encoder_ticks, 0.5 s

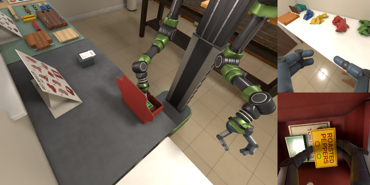R joints -16 7 75 39 -66 91, 519 -33 49, 17 0 -98, 0 -100 0, 52, tips 0 -32 144, 12 36 147, -12 37 146. L joints 47 -6 115 41 -75 57, 475 532 267, 55 55 -62, 57 -80 -20, 45, tips 0 32 130, 12 -31 131, -12 -30 131. Torso joints 821. Base. Camera 926 355 864, -43 -42 -80, -77 63 8
1863,2124,2905,2497,1297,3083,52,0,-32,144,12,36,147,-12,37,146,2579,1979,3356,2513,1193,2693,45,0,32,130,12,-31,131,-12,-30,131,821,0,0,2048

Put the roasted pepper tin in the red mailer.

1864,2131,2871,2506,1319,3061,37,0,-11,139,12,13,142,-12,19,143,2579,1979,3356,2513,1193,2693,45,0,32,130,12,-31,131,-12,-30,131,821,0,0,2048
